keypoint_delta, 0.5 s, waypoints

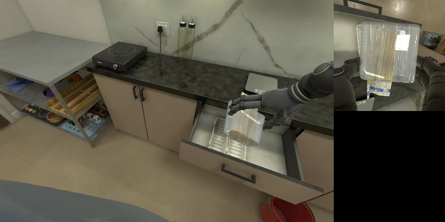R 321 429 388, -28 90 33, -88 -38 27, 129, tips 0 -79 177, 15 72 178, -15 73 178. Base. Camera 1362, 0 71 70, 100 0 0

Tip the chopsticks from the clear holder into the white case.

R505538507491496483518517486t500525503i500481501m500479501 B500500500
